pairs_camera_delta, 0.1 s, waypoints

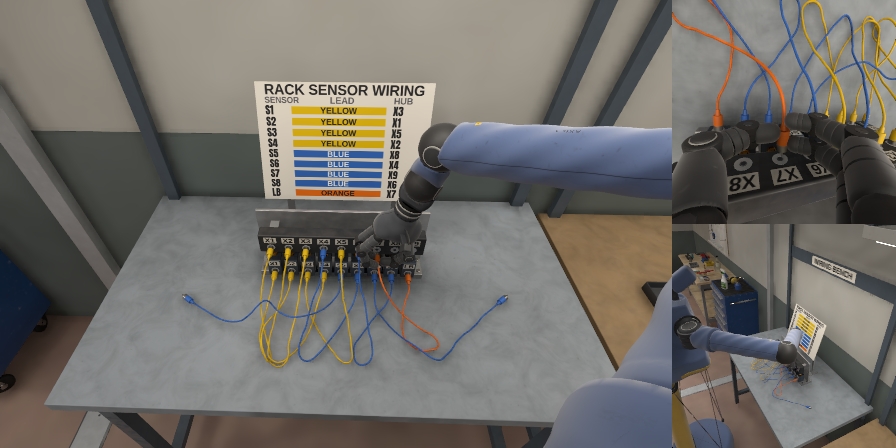R 102 99 932, -29 69 66, -96 -21 -21, 5, tips 0 -16 158, 15 10 160, -15 14 160. Base. Camera 853, 0 -72 -70

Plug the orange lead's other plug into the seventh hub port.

position x=+0 y=-4 z=+4 rotation rx=+0.0 ry=+0.1 rz=+0.1 grip=-5 thumb thumb_x=+0 thumb_y=+10 thumb_z=-5 index index_x=+0 index_y=-8 index_z=-4 middle middle_x=+0 middle_y=-8 middle_z=-4 | base forward=+0 left=+0 turn_left=+0.0
